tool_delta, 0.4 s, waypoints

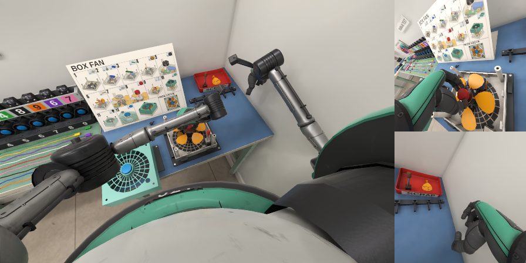R 226 470 494, -1 100 1, 36 0 93, 20, tips 17 22 106, 17 72 108, 6 43 75, -10 40 66, -21 39 60. L -32 534 342, 1 100 0, 90 -1 -44, 28, tips 15 -27 125, 23 -71 126, 6 -70 126, -10 -41 66, -22 -39 59. Base. Head -15 59. Camera 1435, 0 86 51, 100 0 0

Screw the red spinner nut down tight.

R501499500500500499501t500500500i500500500m500500499r500500499l500500499 L498498501500499598481t502476491i499513497m500513495r500500497l501499496 B500500500
